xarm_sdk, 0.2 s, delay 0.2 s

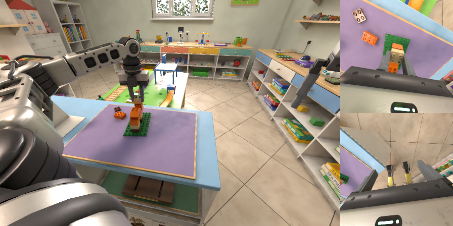R 462 -55 263, 0 0 -100, 0 -100 0, 110. L 403 495 114, 0 0 -100, 64 -77 0, 31. Base. Head 40 36. Camera 107 57 406, 62 52 -59, 65 -76 0
right.set_servo_cartesian([462.4, -55.3, 262.6, -180.0, 0.0, 0.0])
right.set_gripper_position(850)
left.set_servo_cartesian([403.1, 494.5, 114.4, 179.9, 0.1, 39.5])
left.set_gripper_position(237)
base.move(0.0, 0.0, 0.0)
head.move(40.2, 36.0)

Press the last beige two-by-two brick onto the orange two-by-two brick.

left.set_servo_cartesian([402.8, 495.0, 106.4, 179.9, 0.1, 39.5])
left.set_gripper_position(3)
head.move(40.1, 36.0)
